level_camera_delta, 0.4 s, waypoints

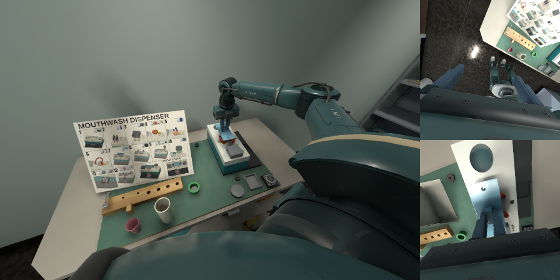R 73 424 558, 0 100 0, 96 0 28, 13. L -436 0 54, 0 100 0, 82 0 57, 110. Base. Head -35 42. Camera 620, 0 67 74, 100 0 0

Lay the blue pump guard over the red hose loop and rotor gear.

R501501501500499500487 L500500500 B500500500 E500500
